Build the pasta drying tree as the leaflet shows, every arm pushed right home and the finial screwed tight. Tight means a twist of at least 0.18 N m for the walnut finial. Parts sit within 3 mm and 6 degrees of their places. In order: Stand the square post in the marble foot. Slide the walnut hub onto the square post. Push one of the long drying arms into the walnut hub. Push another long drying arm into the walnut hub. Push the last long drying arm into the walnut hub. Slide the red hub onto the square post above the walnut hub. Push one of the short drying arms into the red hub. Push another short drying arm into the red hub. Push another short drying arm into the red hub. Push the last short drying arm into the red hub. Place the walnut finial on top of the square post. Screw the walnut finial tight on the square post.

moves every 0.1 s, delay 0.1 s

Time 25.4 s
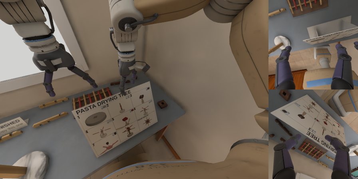C546 R493577324501600501455501411070t500456646i500543647e540496300 L443562306500600500596500529126t500575646i500426647e415492256

B496493457
B497494464
B498495473
B499497482
B499499491
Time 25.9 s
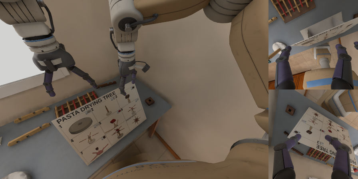C546 R493577324501600501455501411070t500456646i500543647e542496300 L443562306500600500596500529126t500575646i500426647e416492258

hold
hold
hold
hold
R502499500
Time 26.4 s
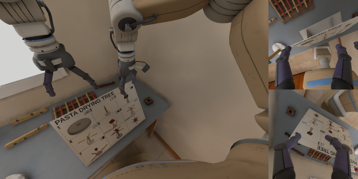C546 R493577324501600501455501411070t500456646i500543647e543496299 L443562306500600500596500529126t500575646i500426647e417492259

R508499505500503500500
R516499512500507500500
R529499524500512500500
R540499533500516501500
R545499537500518501500
